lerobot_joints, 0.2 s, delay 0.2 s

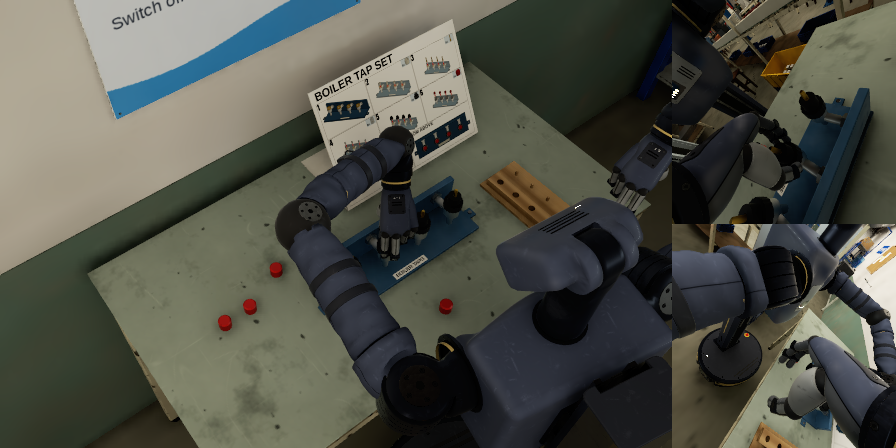R joints 148 96 -109 125 -32 109 124, 230 -331 1092, 0 0 -100, -34 94 0, 53, tips 15 13 124, 24 81 125, 6 81 125, -10 40 66, -22 39 60. L joints 99 10 -108 77 127 -105 -138, 454 52 906, 0 0 -100, 92 -39 0, 33, tips 23 -23 124, 23 -71 126, 5 -70 125, -10 -41 57, -22 -42 51. Torso joints 622. Base. Camera -253 512 2139, 53 -25 -81, -43 -90 0
{"right_j1.pos": 148.1, "right_j2.pos": 96.4, "right_j3.pos": -108.7, "right_j4.pos": 124.8, "right_j5.pos": -32.1, "right_j6.pos": 108.6, "right_j7.pos": 123.6, "right_grip.pos": 56, "right_thumb_x.pos": 14.8, "right_thumb_y.pos": 12.5, "right_thumb_z.pos": 123.8, "right_index_x.pos": 23.9, "right_index_y.pos": 80.9, "right_index_z.pos": 125.4, "right_middle_x.pos": 6.2, "right_middle_y.pos": 81.0, "right_middle_z.pos": 125.2, "right_ring_x.pos": -9.9, "right_ring_y.pos": 39.9, "right_ring_z.pos": 66.1, "right_little_x.pos": -21.5, "right_little_y.pos": 39.2, "right_little_z.pos": 59.7, "left_j1.pos": 99.0, "left_j2.pos": 9.7, "left_j3.pos": -107.6, "left_j4.pos": 76.7, "left_j5.pos": 126.9, "left_j6.pos": -104.7, "left_j7.pos": -138.3, "left_grip.pos": 34, "left_thumb_x.pos": 23.4, "left_thumb_y.pos": -22.8, "left_thumb_z.pos": 123.9, "left_index_x.pos": 23.5, "left_index_y.pos": -71.1, "left_index_z.pos": 125.5, "left_middle_x.pos": 4.7, "left_middle_y.pos": -69.8, "left_middle_z.pos": 124.5, "left_ring_x.pos": -9.7, "left_ring_y.pos": -41.4, "left_ring_z.pos": 56.8, "left_little_x.pos": -21.9, "left_little_y.pos": -41.5, "left_little_z.pos": 51.0, "t1.pos": 622.3, "forward.pos": 0.0, "left.pos": 0.0, "turn_left.pos": 0.0}

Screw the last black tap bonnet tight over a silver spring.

{"right_j1.pos": 148.0, "right_j2.pos": 96.3, "right_j3.pos": -108.8, "right_j4.pos": 124.7, "right_j5.pos": -32.2, "right_j6.pos": 108.6, "right_j7.pos": 123.5, "right_grip.pos": 56, "right_thumb_x.pos": 14.9, "right_thumb_y.pos": 12.7, "right_thumb_z.pos": 123.9, "right_index_x.pos": 24.4, "right_index_y.pos": 81.2, "right_index_z.pos": 125.3, "right_middle_x.pos": 6.2, "right_middle_y.pos": 81.4, "right_middle_z.pos": 125.1, "right_ring_x.pos": -9.9, "right_ring_y.pos": 39.8, "right_ring_z.pos": 66.0, "right_little_x.pos": -21.3, "right_little_y.pos": 39.3, "right_little_z.pos": 59.8, "left_j1.pos": 98.9, "left_j2.pos": 8.4, "left_j3.pos": -107.2, "left_j4.pos": 77.0, "left_j5.pos": 123.7, "left_j6.pos": -107.2, "left_j7.pos": -144.4, "left_grip.pos": 18, "left_thumb_x.pos": 8.2, "left_thumb_y.pos": -45.8, "left_thumb_z.pos": 116.9, "left_index_x.pos": 22.1, "left_index_y.pos": -57.1, "left_index_z.pos": 122.1, "left_middle_x.pos": 6.1, "left_middle_y.pos": -58.8, "left_middle_z.pos": 121.1, "left_ring_x.pos": -10.3, "left_ring_y.pos": -42.1, "left_ring_z.pos": 55.9, "left_little_x.pos": -21.5, "left_little_y.pos": -41.2, "left_little_z.pos": 51.3, "t1.pos": 622.2, "forward.pos": 0.0, "left.pos": -0.1, "turn_left.pos": 0.0}
